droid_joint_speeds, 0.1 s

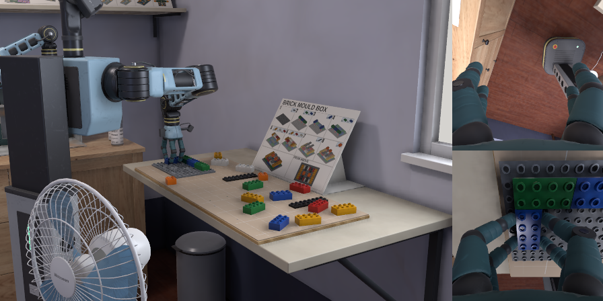R joints 90 16 -111 83 -87 70 2, 478 -34 38, 0 -1 -100, -42 -91 1, 26, tips 19 -20 130, 19 22 131, -19 23 130, -19 -20 130. L joints 95 104 -64 125 -72 115 -65, 285 421 298, 0 0 -100, 0 -100 0, 112, tips 19 66 131, 19 -66 131, -19 -66 131, -19 66 131. Torso joints 734. Base. Camera -1062 -1314 510, 81 54 -22, 55 -83 -1

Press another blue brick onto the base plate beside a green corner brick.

[0.10, 0.08, 0.05, 0.13, 0.04, 0.08, 0.03, 0.72, 0.000, -0.025, 0.000, 0.000, 0.026, 0.001, 0.000, 0.026, 0.001, 0.000, -0.026, 0.001, 0.01, 0.03, 0.00, 0.03, 0.01, 0.00, 0.00, 0.00, 0.000, 0.000, 0.000, 0.000, 0.000, 0.000, 0.000, 0.000, 0.000, 0.000, 0.000, 0.000, 0.002, 0.000, 0.000, 0.00]
